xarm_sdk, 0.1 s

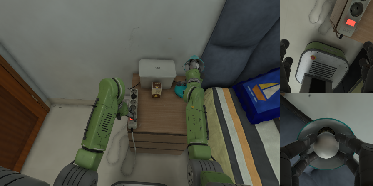R 745 -258 725, 95 -21 -23, 31 56 77, 30, tips 19 -23 146, 18 22 146, -18 23 146, -18 -23 146. L 436 121 644, 0 0 -100, 34 -94 0, 126, tips 18 74 147, 18 -74 147, -18 -74 147, -18 74 147. Camera 106 4 1329, 59 3 -81, 6 -100 0
right.set_servo_cartesian([745.0, -257.9, 725.2, 106.4, 36.4, 87.5])
right.set_gripper_position(199)
right.move_thumb(19.0, -23.2, 146.0)
right.move_index(18.4, 22.4, 146.2)
right.move_middle(-18.4, 23.0, 146.1)
right.move_ring(-18.4, -23.1, 146.1)
left.set_servo_cartesian([436.2, 121.2, 643.5, 179.8, 0.0, 20.1])
left.set_gripper_position(850)
left.move_thumb(18.4, 74.0, 146.6)
left.move_index(18.4, -74.1, 146.5)
left.move_middle(-18.4, -74.1, 146.5)
left.move_ring(-18.4, 74.1, 146.5)

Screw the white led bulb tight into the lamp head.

right.set_servo_cartesian([744.8, -258.1, 724.2, 105.9, 35.8, 87.3])
right.set_gripper_position(104)
right.move_thumb(19.1, -21.2, 145.0)
right.move_index(18.4, 19.4, 145.2)
right.move_middle(-18.4, 20.0, 145.1)
right.move_ring(-18.4, -20.1, 145.1)
left.set_servo_cartesian([436.3, 120.9, 643.5, 179.8, 0.0, 20.1])
